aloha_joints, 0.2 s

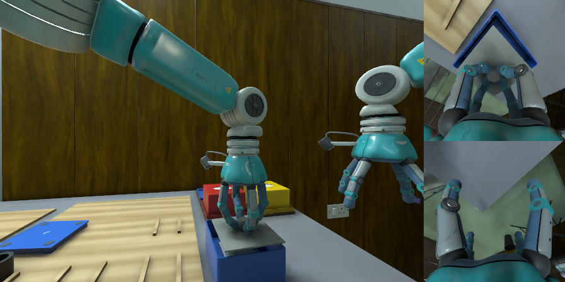R joints 118 68 -125 100 -62 62 -64, 480 -322 131, 0 1 -100, 20 -98 -1, 126, tips 0 -73 123, 72 0 123, 0 72 124, -73 0 123. L joints 114 10 -108 63 -53 66 74, 477 -60 91, -1 -1 -100, 98 19 -1, 18, tips 0 15 122, 16 0 123, 0 -16 123, -15 0 123. Torso joints 380. Base. Head 0 0. Camera 168 0 244, 100 0 0, 0 -100 0
[1.998, 0.174, -1.891, 1.104, -0.920, 1.157, 1.300, 0.14, 0.000, 0.015, 0.122, 0.016, 0.000, 0.123, 0.000, -0.016, 0.123, -0.015, 0.000, 0.123, 2.067, 1.183, -2.178, 1.738, -1.075, 1.082, -1.117, 1.00, 0.000, -0.073, 0.123, 0.072, 0.000, 0.123, 0.000, 0.072, 0.124, -0.073, 0.000, 0.123, 0.380, 0.000, 0.000, 0.000, 0.001, 0.002]

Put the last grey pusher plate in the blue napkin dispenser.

[1.968, 0.171, -1.905, 1.091, -0.935, 1.140, 1.285, 0.02, 0.000, -0.002, 0.112, -0.012, -0.002, 0.105, 0.001, 0.012, 0.104, 0.012, -0.002, 0.105, 2.067, 1.183, -2.179, 1.738, -1.075, 1.082, -1.117, 1.00, 0.000, -0.072, 0.124, 0.072, 0.000, 0.123, 0.000, 0.072, 0.123, -0.072, 0.000, 0.123, 0.380, 0.000, 0.000, 0.001, 0.002, 0.002]
